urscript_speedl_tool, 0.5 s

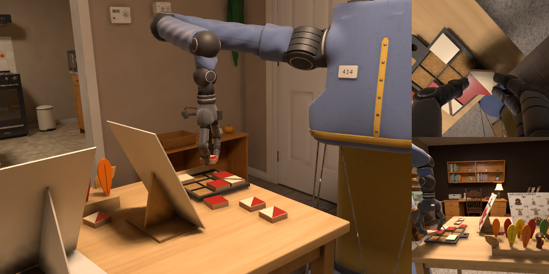R -4 359 1224, 1 100 1, 25 -1 97, 46, tips 0 -34 176, 15 34 178, -15 34 178. Camera 435, -1 23 97, 100 4 0

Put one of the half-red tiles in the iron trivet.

speedl(in_tool([-0.024, -0.013, 0.032, 0.00, -0.01, 1.26]), a=5)
rq_move(203)
set_thumb([0.000, 0.000, 0.000])
set_index([0.000, 0.000, 0.000])
set_middle([0.000, 0.000, 0.000])
